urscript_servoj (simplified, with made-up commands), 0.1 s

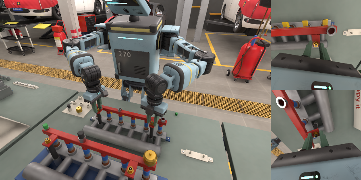R joints 100 10 -99 69 93 -82 158, 530 -36 997, 0 0 -100, 99 -16 0, 25. L joints 95 41 -90 83 -93 86 -155, 533 263 997, 1 -1 -100, 29 96 -1, 25. Torso joints 508. Base. Camera 1019 341 1486, -80 -27 -54, -32 95 0
right: servoj([1.7442, 0.1713, -1.7254, 1.1976, 1.6292, -1.4306, 2.7503])
right: rq_move(197)
left: servoj([1.6524, 0.7123, -1.5690, 1.4410, -1.6296, 1.4954, -2.7059])
left: rq_move(197)
set_torso([0.508])
set_base([0.000, 0.000, 0.0000])

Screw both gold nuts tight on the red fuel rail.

right: servoj([1.7381, 0.1726, -1.7148, 1.1985, 1.6194, -1.4370, 2.5421])
left: servoj([1.6486, 0.7124, -1.5631, 1.4429, -1.6353, 1.4986, -2.4861])
